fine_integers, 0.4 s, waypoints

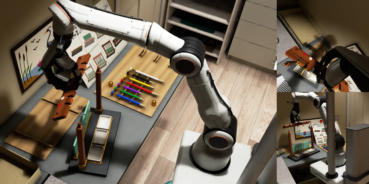R 636 25 1247, -48 -5 -88, 87 11 -48, 44, tips 21 36 176, 33 101 177, 9 101 178, -14 60 79, -31 60 72. Base. Camera 221 838 2159, 13 -67 -73, -96 -26 7
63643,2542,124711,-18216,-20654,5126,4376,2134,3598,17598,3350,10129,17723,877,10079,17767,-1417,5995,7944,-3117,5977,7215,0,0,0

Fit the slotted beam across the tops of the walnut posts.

58504,2018,123725,-18412,-20550,5121,2935,2286,6396,16799,3223,8826,17441,858,8450,17267,-1435,6028,7908,-3062,5973,7216,-18,-4,0
